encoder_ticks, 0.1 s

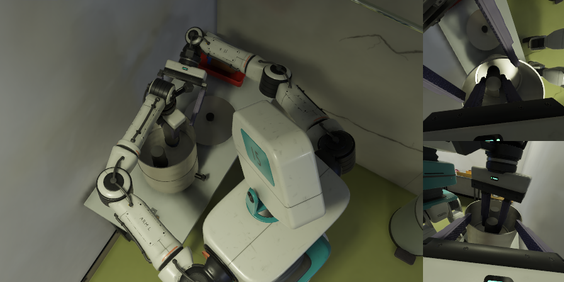R joints 69 19 -67 34 -45 101 -102, 510 -58 300, -44 83 -33, 89 46 0, 128. L joints 92 2 -96 69 94 -85 -22, 494 -32 256, 0 1 -100, -100 -1 0, 45. Torso joints 387. Base. Camera -65 289 1696, 28 -25 -93, -68 -73 -1
2835,2260,1285,2436,1530,3199,887,128,3094,2072,951,2835,3116,1080,1793,45,387,0,0,2048

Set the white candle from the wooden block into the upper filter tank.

2829,2262,1275,2446,1509,3179,879,128,3096,2071,945,2828,3126,1088,1467,35,383,0,0,2048
